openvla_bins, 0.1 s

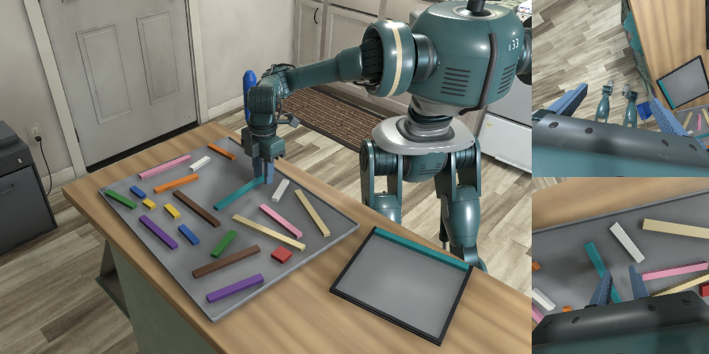R -7 -3 1158, 1 82 58, 66 43 -62, 30. L 642 -58 789, 0 81 59, -99 9 -12, 110. Base. Camera 1602, 0 -81 -59

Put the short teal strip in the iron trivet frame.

121 127 133 128 123 125 70 128 128 128 128 128 128 255 128 128 128
